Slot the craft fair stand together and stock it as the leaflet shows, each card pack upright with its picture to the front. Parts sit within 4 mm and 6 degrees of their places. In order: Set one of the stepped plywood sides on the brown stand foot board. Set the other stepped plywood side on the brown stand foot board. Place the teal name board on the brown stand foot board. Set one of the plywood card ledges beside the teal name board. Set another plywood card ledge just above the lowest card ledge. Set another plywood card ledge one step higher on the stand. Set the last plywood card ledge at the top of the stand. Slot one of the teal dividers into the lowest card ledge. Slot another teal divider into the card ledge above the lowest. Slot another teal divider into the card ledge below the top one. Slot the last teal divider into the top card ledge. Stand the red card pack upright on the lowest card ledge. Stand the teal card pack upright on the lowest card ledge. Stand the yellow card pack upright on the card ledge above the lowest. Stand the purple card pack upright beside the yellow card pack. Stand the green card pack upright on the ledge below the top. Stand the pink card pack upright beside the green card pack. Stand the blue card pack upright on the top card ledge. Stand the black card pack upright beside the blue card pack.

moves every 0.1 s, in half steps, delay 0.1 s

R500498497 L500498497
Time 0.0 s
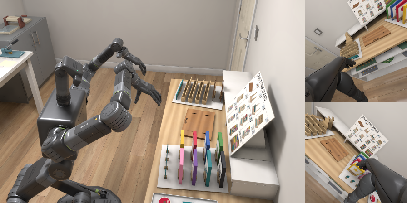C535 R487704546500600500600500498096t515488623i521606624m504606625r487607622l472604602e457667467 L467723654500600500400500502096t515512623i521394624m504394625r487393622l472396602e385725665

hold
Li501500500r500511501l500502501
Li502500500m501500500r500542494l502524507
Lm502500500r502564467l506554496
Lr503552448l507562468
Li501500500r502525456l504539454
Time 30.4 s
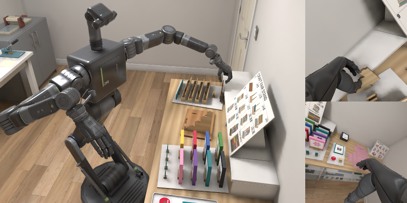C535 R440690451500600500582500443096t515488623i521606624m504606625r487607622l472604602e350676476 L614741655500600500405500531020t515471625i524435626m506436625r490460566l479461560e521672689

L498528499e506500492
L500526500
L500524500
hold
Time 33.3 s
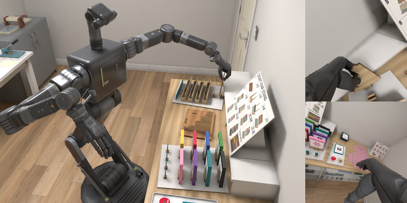C535 R440690451500600500582500443096t515488623i521606624m504606625r487607622l472604602e350676476 L611733652500600500403500523001t514462624i524446626m506445626r490458557l478459551e519670691

L451470439500436500500
L449490435501432498500e519484474
L447500431500428497500e534480458
L445506429501428498500
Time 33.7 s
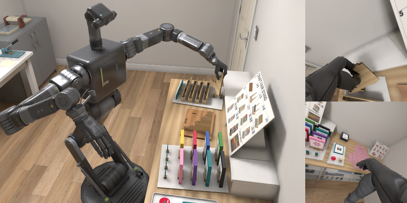C535 R440690451500600500582500443096t515488623i521606624m504606625r487607622l472604602e350676476 L602727641502600500402501479001t515462624i524446626m506445625r490458556l478458551e519668691

L441510429500426500500
L441510429502426501500
L442510430502428501500
L444512428502428501500e547488396
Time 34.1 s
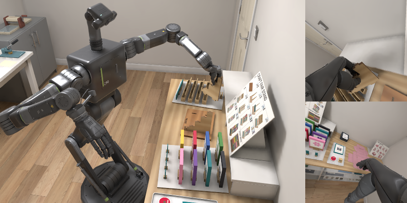C535 R440690451500600500582500443096t515488623i521606624m504606625r487607622l472604602e350676476 L591729627503600500424503435001t515462624i524446626m506445625r490458556l478458551e528665678

L442518430502428501500
L446534438502434501500
L454556448503444502500
L471566469500464503500
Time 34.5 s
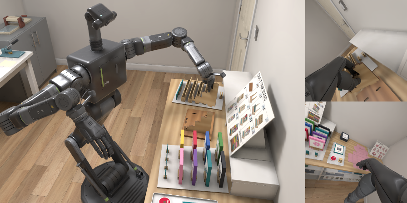C535 R440691450500600500582500443096t515488623i521606624m504606625r487607622l472604602e350676476 L581734614503600502462504408001t515462624i524446626m506445625r490458556l478458551e536665659

L488560486
L497538500499496502500
hold
hold
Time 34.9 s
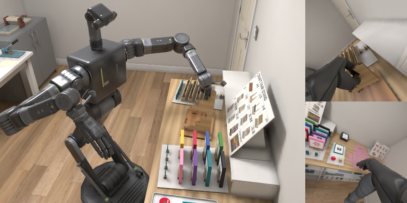C535 R440691450500600500582500443096t515488623i521606624m504606625r487607622l472604602e350676476 L578744611502600503473504404001t515462624i524446626m506445625r490458556l478458551e539670651

hold
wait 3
L500500503
L499500504
hold
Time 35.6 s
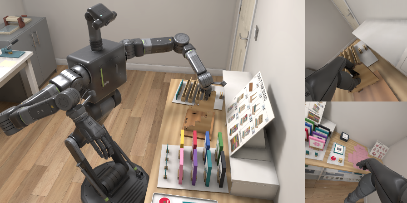C535 R440691450500600500582500443096t515488623i521606624m504606625r487607622l472604602e350676476 L578744611502600503472503404001t515462624i524446626m506445625r490458556l478458551e539671651

hold
hold
L500502500502494497500
L500506500504488495500
L500514500
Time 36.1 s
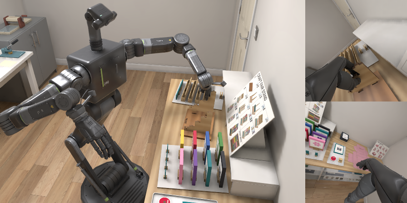C535 R440691451500600500582500443096t515488623i521606624m504606625r487607622l472604602e350676476 L578745611503600504475505403001t515462624i524446626m506445625r490458556l478458551e539671651

L499518502e502504491
hold
hold
L500498503
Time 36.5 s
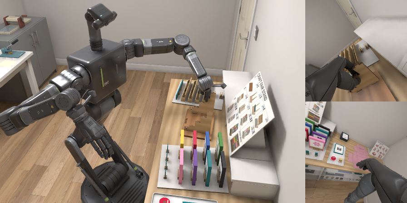C535 R440691450500600500582500443096t515488623i521606624m504606625r487607622l472604602e350676476 L578747611504600505478506403001t515462624i524446626m506445625r490458556l478458551e539672649

hold
L500500503500498500500
hold
hold
hold
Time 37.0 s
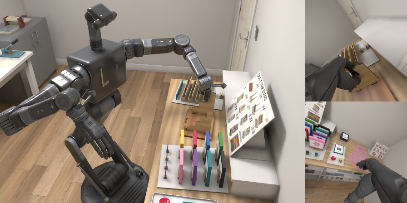C535 R440691450500600500582500443096t515488623i521606624m504606625r487607622l472604602e350676476 L579748611504600505478506403001t515462624i524446626m506445625r490458556l478458551e539672649

L497500500
hold
hold
L500502503
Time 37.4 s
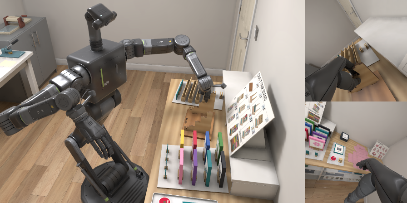C535 R440691450500600500582500443096t515488623i521606624m504606625r487607622l472604602e350676476 L578748611504600505478506403001t515462624i524446626m506445625r490458556l478458551e539672648

L500506503
L499510502
L500510500
hold
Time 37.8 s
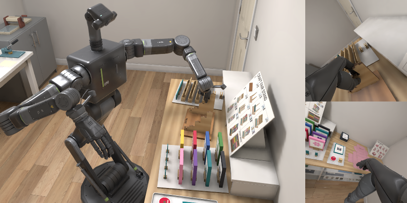C535 R440691450500600500582500443096t515488623i521606624m504606625r487607622l472604602e350676476 L578749611504600505478506403001t515462624i524446626m506445625r490458556l478458551e539673648

hold
hold
L499504502
L499510502t502490497i499506498m499504499r500499500
L499510502t501497499i500502499m500501499r500499500
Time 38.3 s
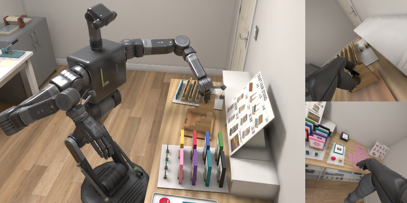C535 R440691450500600500582500443096t515488623i521606624m504606625r487607622l472604602e350676476 L578750611504600505478506403001t515462624i524446626m506445625r490458556l478458551e539673648

Lt500501500i500499500m500499500r500501500
Lt500501500i499498500r500501500
Lt500502500i499498500m500498500
Lt500502500i500497500m500497500
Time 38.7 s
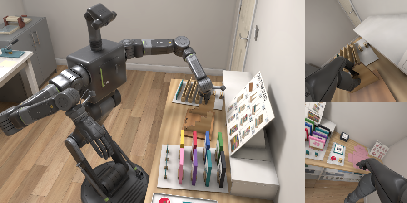C535 R440691450500600500582500443096t515488623i521606624m504606625r487607622l472604602e350676476 L578751611504600505479506402004t514464624i524445626m506444625r490458556l478458551e539674648

Lt500506500i500493500m500494500r500500501l500501501
Lt501506500i500491500m500493500r500501504
Ll501502505
Li500497500r500501507l501501504
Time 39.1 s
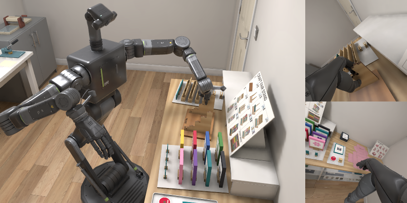C535 R440691450500600500582500443096t515488623i521606624m504606625r487607622l472604602e350676476 L578752611504600505479506403015t514469624i524439626m506438625r490459557l478459551e539674648

L500498503l501501506
Lr500500504
Lr500500502l500501504
Lr500500502l500500502
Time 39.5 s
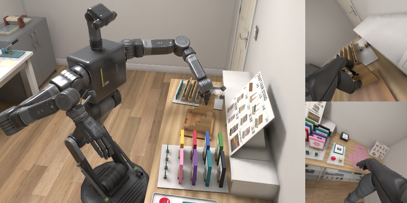C535 R440691450500600500582500443096t515488623i521606624m504606625r487607622l472604602e350676476 L578752611504600505478506403020t515471624i524436626m506436625r490460564l479460558e539674648

hold
hold
L499482502
L499464502
L499444502
